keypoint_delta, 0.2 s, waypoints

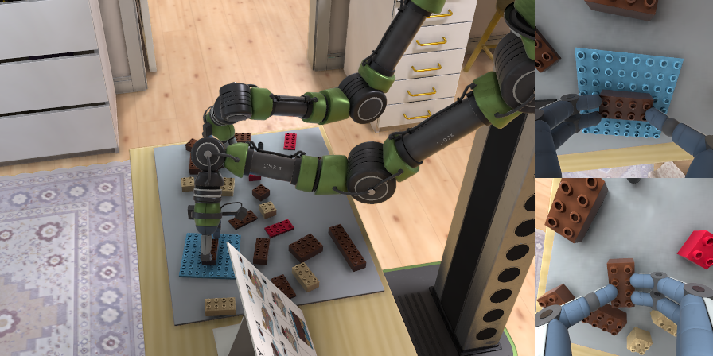R -119 1175 1327, 0 100 1, 64 1 -77, 15, tips 0 -16 129, 12 16 131, -12 15 130. L -129 1171 1013, -1 100 -1, -5 -1 -100, 50, tips 0 33 128, 12 -34 130, -12 -34 131. Base. Camera 1200, 0 68 73, 100 0 0

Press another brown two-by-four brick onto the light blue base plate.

R498501500510500489491500511t500506497i500494497m500495498 L500513510503495497502503466t500485496i500511499m500511499 B500500500
